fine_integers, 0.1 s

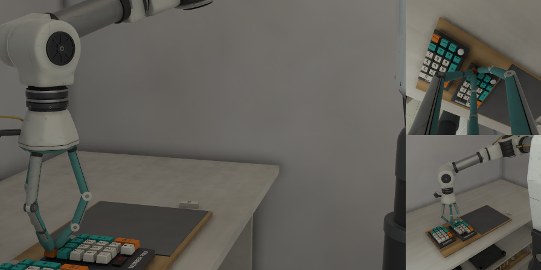R 540 43 51, 1 0 -100, -8 -100 0, 8, tips 0 -7 199, 17 9 199, -4 3 197. Base. Camera 138 891 399, 20 -96 -20, -98 -20 1
54030,4294,5148,-31351,1259,-89,783,0,-654,19852,1660,944,19945,-411,337,19743,0,0,0

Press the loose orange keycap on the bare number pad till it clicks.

53481,2263,6097,-31276,2488,-60,340,0,-854,19852,1160,644,19845,-611,337,19843,9,0,0
